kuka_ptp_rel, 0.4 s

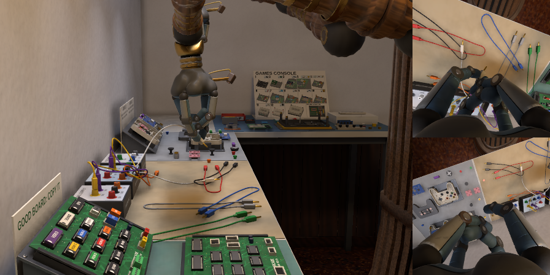R joints 87 108 -75 107 120 -99 0, 519 -497 368, -7 13 -99, 90 43 0, 0, tips 0 20 148, 20 0 179, 0 -24 107, -19 0 179. L joints 13 106 -102 107 108 -78 58, 522 -88 156, -10 6 -99, -85 51 11, 0, tips 0 -20 148, 14 0 177, 0 24 108, -11 1 176. Torso joints 299. Base. Camera 581 1174 383, -6 -98 -18, -100 6 0

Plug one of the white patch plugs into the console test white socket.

R: SET_thumb({thumb_x 0.0, thumb_y 0.5, thumb_z 2.6})
L: PTP_REL {A1 6.07, A2 1.62, A3 0.82, A4 6.18, A5 -12.16, A6 9.18, A7 -3.63}
